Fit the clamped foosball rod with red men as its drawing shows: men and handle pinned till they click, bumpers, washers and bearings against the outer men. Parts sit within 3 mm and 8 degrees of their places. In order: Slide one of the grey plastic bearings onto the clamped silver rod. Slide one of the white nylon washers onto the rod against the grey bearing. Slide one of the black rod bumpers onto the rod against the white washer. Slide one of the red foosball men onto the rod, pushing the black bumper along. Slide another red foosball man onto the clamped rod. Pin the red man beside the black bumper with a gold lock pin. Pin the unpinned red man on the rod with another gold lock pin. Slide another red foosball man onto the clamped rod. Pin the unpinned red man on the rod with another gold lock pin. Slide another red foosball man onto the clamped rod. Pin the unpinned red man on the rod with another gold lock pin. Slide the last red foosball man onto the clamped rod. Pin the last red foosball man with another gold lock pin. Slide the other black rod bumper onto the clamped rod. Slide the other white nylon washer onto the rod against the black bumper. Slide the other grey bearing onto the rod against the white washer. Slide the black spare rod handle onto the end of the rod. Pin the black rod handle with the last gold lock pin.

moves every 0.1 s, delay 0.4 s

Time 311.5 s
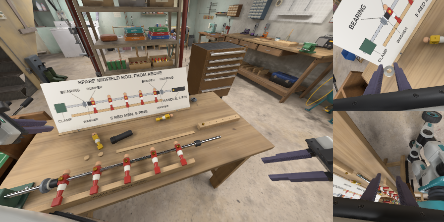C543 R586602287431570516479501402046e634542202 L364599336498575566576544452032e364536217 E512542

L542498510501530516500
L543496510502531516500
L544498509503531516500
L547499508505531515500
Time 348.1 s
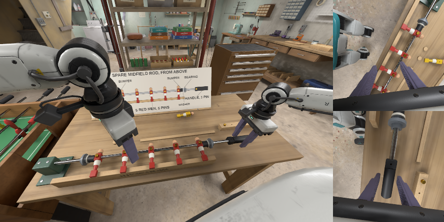C543 R587617325498600500487500599050e631529267 L469582294500600500431500573070e401513261 E478542

R498480514500492499500
R496492526500486499500
R495506540500480499500
R494516547500475499500
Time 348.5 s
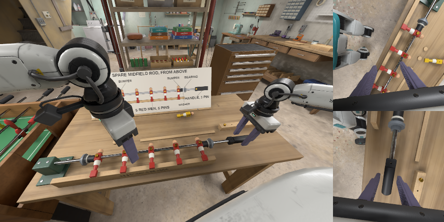C543 R587612325498600500487500599050e632529265 L469582294500600500431500573070e401513261 E478542

R494517543501477499500
R495514535501482499500
R497509524501487499500
R499506515501492499500
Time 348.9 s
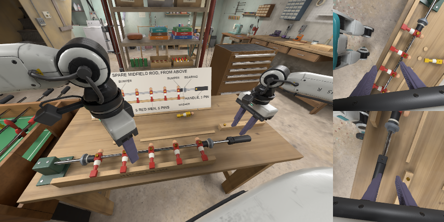C543 R586608336499600499467500594032e629535275 L469582294500600500431500573070e401513261 E478542

R500503507
hold
R500500500501500500500
hold
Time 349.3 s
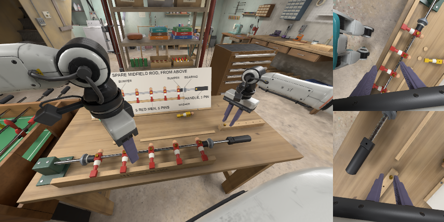C543 R583614351499600498441501581030e622545288 L469582294500600500431500573070e401513261 E478542

hold
R500503500
R500506501
R500509501
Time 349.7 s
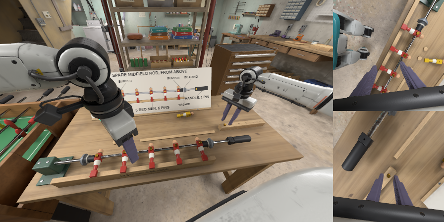C543 R583614353500600499439500579030e621546289 L469582294500600500431500573070e401513261 E478542

R500511500
R500511500
R500509500
R500505500
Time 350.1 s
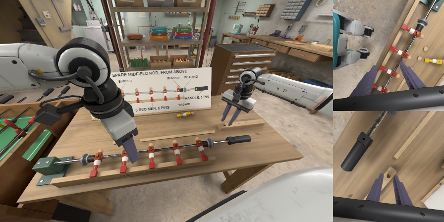C543 R583616353500600500439500579030e621546289 L469582294500600500431500573070e401513261 E478542

R500503500
hold
hold
R500499500500500500470
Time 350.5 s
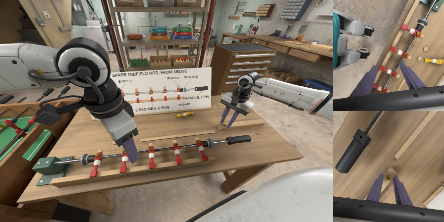C543 R583620353500600500439500579030e621547289 L469582294500600500431500573070e401513261 E478542

hold
hold
hold
hold
hold
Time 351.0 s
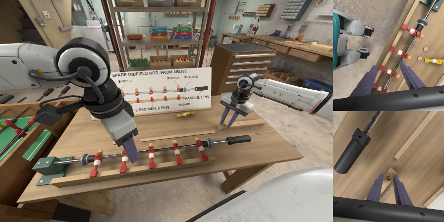C543 R583621353500600500439500579030e621547289 L469582294500600500431500573070e401513261 E478542

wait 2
R500494500
R500486500
R500477500
R500471498500501500500
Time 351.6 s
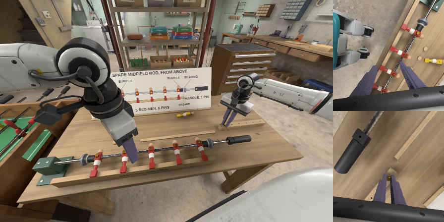C543 R583621353500600500439500579012e621547289 L469582294500600500431500573070e401513261 E478542

R498471490500505500500
R495474478500511500500
R491478465500517500500
R489482453499523501500
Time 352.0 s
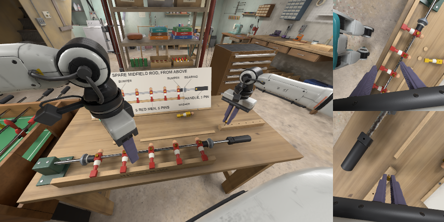C543 R583613353500600500439500579012e621546289 L469582294500600500431500573070e401513261 E478542

R488485449499525501500
R488487452498524501500
R491496467498517501500
R496505483499508501500e504498491
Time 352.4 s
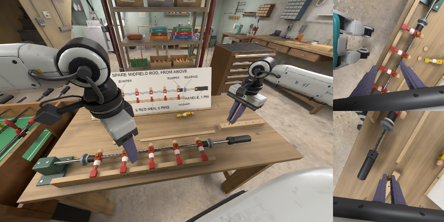C543 R581603344500600501453499588012e625541283 L469582294500600500431500573070e401513261 E478542

R499506493499503501500e501501496
hold
hold
hold
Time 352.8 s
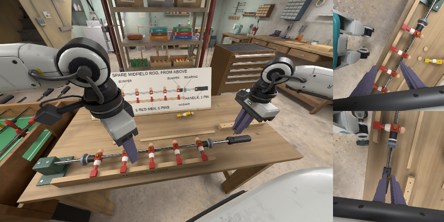C543 R576599324500600500485500599012e630533272 L469582294500600500431500573070e401513262 E478542

R499504500500500499500
R498508500501500498500
R498508500501500498500
R498507500501500498500
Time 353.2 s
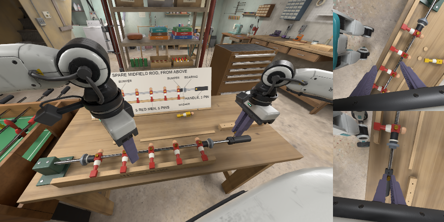C543 R576600323499600500487500599012e630533271 L469582294500600500431500573070e401513261 E478542

R499506500
R500506500
R501508501
R500510501
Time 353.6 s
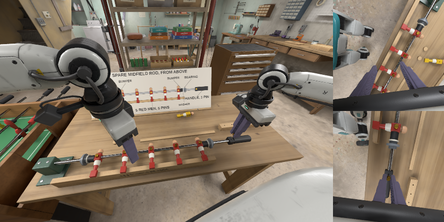C543 R575603323502600501487500599012e630534272 L469582294500600500431500573070e401513261 E478542

R500507500
hold
hold
hold
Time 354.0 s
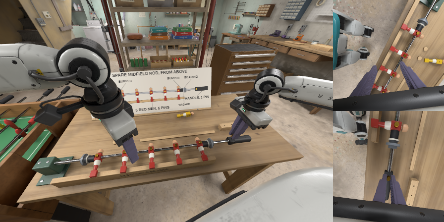C543 R575605323502600501487499599012e630534273 L469582294500600500431500573070e401513261 E478542

hold
hold
hold
hold
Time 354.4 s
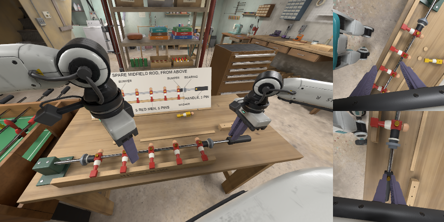C543 R575607323502600501487499599012e630534273 L469582294500600500431500573070e401513261 E478542

hold
hold
hold
R500504500
